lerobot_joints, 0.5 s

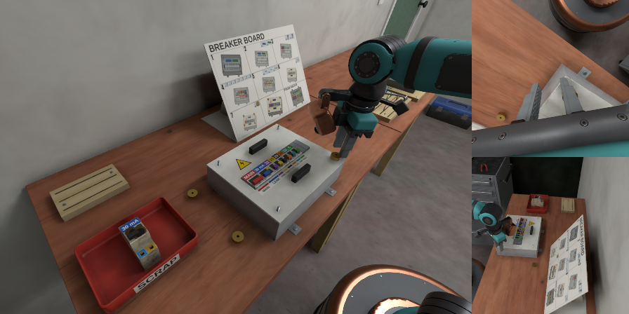R joints 25 -17 117 0 80 -51, 438 -180 84, 0 -1 -100, -44 90 -1, 32. Base. Camera 488 373 460, 31 -69 -66, -90 -43 3
{"j1.pos": 25.3, "j2.pos": -17.2, "j3.pos": 117.1, "j4.pos": -0.2, "j5.pos": 79.8, "j6.pos": -51.5, "grip.pos": 29, "forward.pos": 0.0, "left.pos": 0.0, "turn_left.pos": 0.0}

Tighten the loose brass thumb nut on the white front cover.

{"j1.pos": 21.7, "j2.pos": -17.4, "j3.pos": 117.2, "j4.pos": 0.0, "j5.pos": 80.2, "j6.pos": -48.1, "grip.pos": 29, "forward.pos": 0.0, "left.pos": 0.1, "turn_left.pos": 0.0}
